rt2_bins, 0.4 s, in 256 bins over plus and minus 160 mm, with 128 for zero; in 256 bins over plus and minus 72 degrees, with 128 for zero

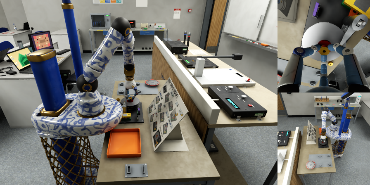R 230 295 898, 1 0 -100, -99 -10 -1, 23, tips 0 -18 146, 18 11 146, -16 10 146. Base. Camera 452 -749 1512, -13 87 -47, 99 15 0

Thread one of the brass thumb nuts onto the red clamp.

0 129 127 128 129 128 41 241 128 128 128 128 128 128 128 128 128 128 128 128
